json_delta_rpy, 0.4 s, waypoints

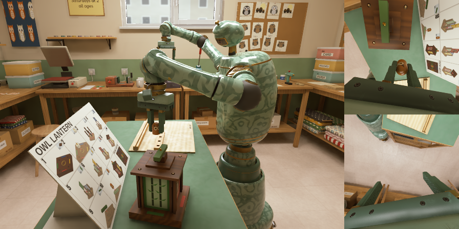R 504 -341 396, 1 2 -100, 82 57 2, 110. L 414 552 221, 0 0 -100, 95 -31 0, 26. Base. Camera 289 1186 481, 11 -94 -31, -99 -11 0

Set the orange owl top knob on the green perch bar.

{"right": {"position": {"x": 0.5, "y": -0.3, "z": -0.6}}, "left": {"position": {"x": -17.6, "y": 61.1, "z": 24.9}, "rotation": {"roll": 0.2, "pitch": 0.0, "yaw": 35.5}, "grip": 0.15}, "base": {"forward": 0.1, "left": 0.0, "turn_left": 0.0}}
